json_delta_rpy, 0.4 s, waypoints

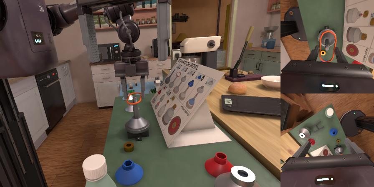R 408 -334 1159, 0 0 -100, -91 42 0, 110. L 424 -55 993, 0 0 -100, 98 -17 0, 51. Base. Camera 410 -598 1179, 6 95 -32, 99 -9 -7

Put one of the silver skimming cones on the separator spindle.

{"right": {"position": {"x": 0.4, "y": 0.5, "z": 0.0}}, "left": {"position": {"x": 0.1, "y": 1.2, "z": -77.1}, "rotation": {"roll": -0.1, "pitch": 0.0, "yaw": 0.0}}, "base": {"forward": 0.0, "left": -0.2, "turn_left": 0.0}}
